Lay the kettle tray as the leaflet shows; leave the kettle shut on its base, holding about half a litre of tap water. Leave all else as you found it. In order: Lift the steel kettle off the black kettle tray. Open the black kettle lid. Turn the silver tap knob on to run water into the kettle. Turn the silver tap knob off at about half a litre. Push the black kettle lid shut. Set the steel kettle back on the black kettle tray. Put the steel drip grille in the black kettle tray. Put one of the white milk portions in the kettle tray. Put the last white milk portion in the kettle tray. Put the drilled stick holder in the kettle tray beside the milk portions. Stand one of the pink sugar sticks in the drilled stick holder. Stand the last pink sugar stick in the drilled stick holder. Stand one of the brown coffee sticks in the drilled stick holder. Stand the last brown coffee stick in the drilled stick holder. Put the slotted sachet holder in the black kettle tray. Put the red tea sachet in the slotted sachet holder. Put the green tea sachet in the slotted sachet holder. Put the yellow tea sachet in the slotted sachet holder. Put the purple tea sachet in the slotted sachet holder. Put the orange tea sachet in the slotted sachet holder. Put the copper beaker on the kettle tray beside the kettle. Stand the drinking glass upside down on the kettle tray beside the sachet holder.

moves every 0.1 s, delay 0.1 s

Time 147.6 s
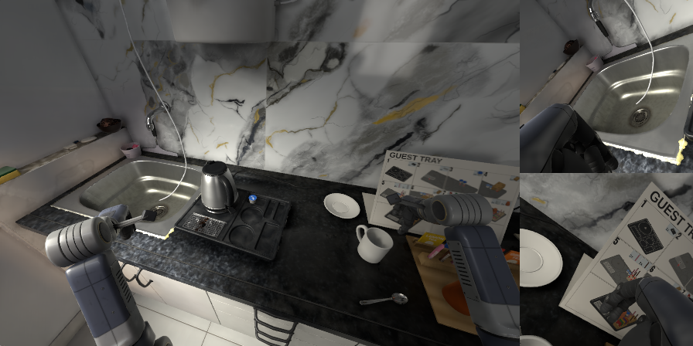C538 R614625347505600507541491591060t515510624i524584625m506585625r490540566l478539560e605619253 L403620335488597522548525416000t521456580i517452625m506456574r490460566l478461560e442640264

R550497477500510505500
R549497477500510505500e508493489
R549497477501510504500e509491489
R549497477501510504500e509491491
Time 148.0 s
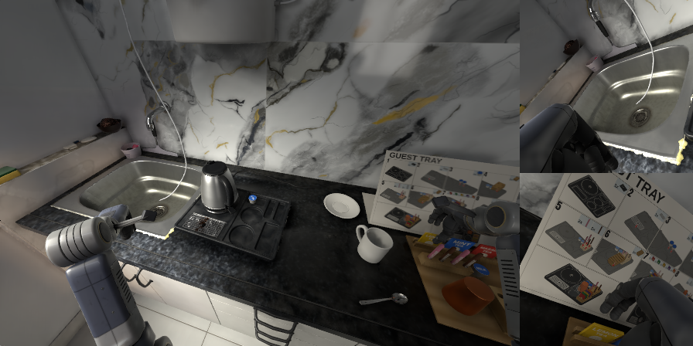C538 R636624337499600507554495584060t515510624i524584625m506585625r490540566l478539560e608617247 L403620335488597522548525416000t521456580i517452625m506456574r490460566l478461560e442640264

R549497478501510504500e509489494
R549498478501510504500
R548503478501509504500
R544511479501508504500
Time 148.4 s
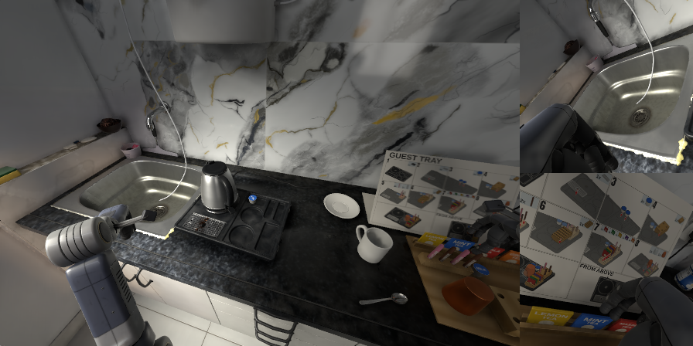C538 R658624328493599509566498575060t515510624i524584625m506585625r490540566l478539560e611612244 L402620335488597522548525416000t521456580i517452625m506456574r490460566l478461560e442640264

R530527485501506503500
R515541492500504501500
R504541497e490514496
R499531499
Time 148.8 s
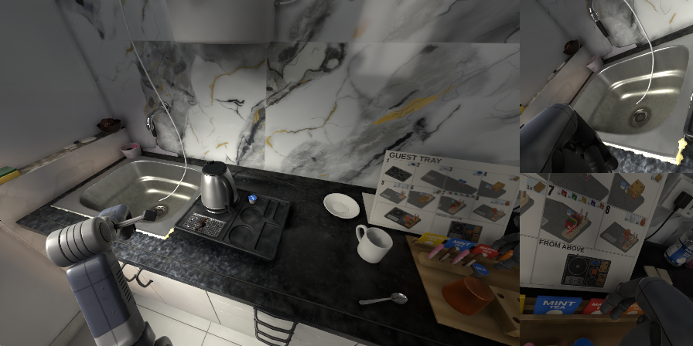C538 R672635322489599511573501568060t515510624i524584625m506585625r490540566l478539560e611613244 L402620335488597522548525416000t521456580i517452625m506456574r490460566l478461560e442640264

R499516499
R499505499
hold
hold
